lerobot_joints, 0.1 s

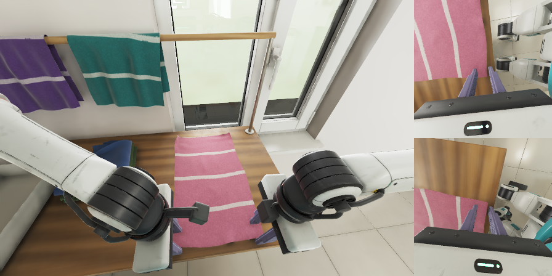R joints 91 48 -100 141 -100 78 -3, 292 -131 24, 6 12 -99, -99 -12 -7, 34. L joints 108 28 -114 140 -98 65 29, 270 76 24, 8 -9 -99, -99 -13 -7, 34. Torso joints 270. Base. Head 0 42. Camera 154 0 465, 74 0 -67, 0 -100 0
{"right_j1.pos": 91.0, "right_j2.pos": 48.2, "right_j3.pos": -99.5, "right_j4.pos": 140.7, "right_j5.pos": -100.2, "right_j6.pos": 77.5, "right_j7.pos": -3.4, "right_grip.pos": 26, "left_j1.pos": 108.1, "left_j2.pos": 27.7, "left_j3.pos": -114.1, "left_j4.pos": 140.1, "left_j5.pos": -98.4, "left_j6.pos": 64.6, "left_j7.pos": 29.5, "left_grip.pos": 26, "t1.pos": 269.5, "forward.pos": 0.0, "left.pos": 0.0, "turn_left.pos": 0.0, "pan.pos": 0.0, "tilt.pos": 42.0}

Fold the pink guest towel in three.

{"right_j1.pos": 90.1, "right_j2.pos": 48.2, "right_j3.pos": -100.2, "right_j4.pos": 140.6, "right_j5.pos": -101.7, "right_j6.pos": 77.1, "right_j7.pos": -3.4, "right_grip.pos": 26, "left_j1.pos": 107.0, "left_j2.pos": 27.4, "left_j3.pos": -115.0, "left_j4.pos": 139.9, "left_j5.pos": -100.2, "left_j6.pos": 64.3, "left_j7.pos": 30.1, "left_grip.pos": 26, "t1.pos": 269.5, "forward.pos": 0.0, "left.pos": 0.1, "turn_left.pos": 0.0, "pan.pos": -0.1, "tilt.pos": 42.0}
